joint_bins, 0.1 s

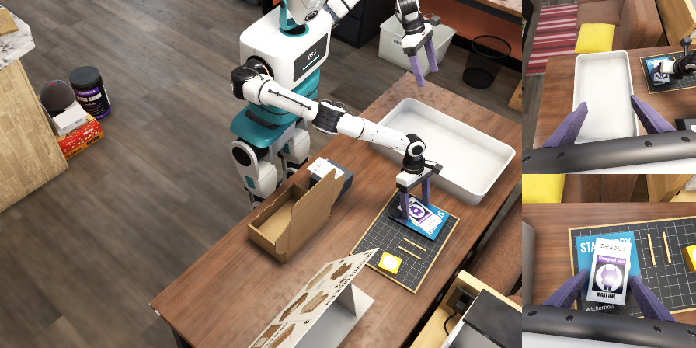R joints 93 0 -127 46 -79 56 63, 674 -87 51, 33 -9 -94, -26 -97 0, 92. L joints 147 45 -123 114 -77 71 61, 495 210 357, 50 0 -86, 0 -100 0, 92. Torso joints 393. Base. Camera 866 -1209 1408, -40 51 -76, 79 61 0

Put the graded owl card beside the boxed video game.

128 128 128 128 128 128 128 187 128 128 128 128 128 128 128 183 128 128 128 128
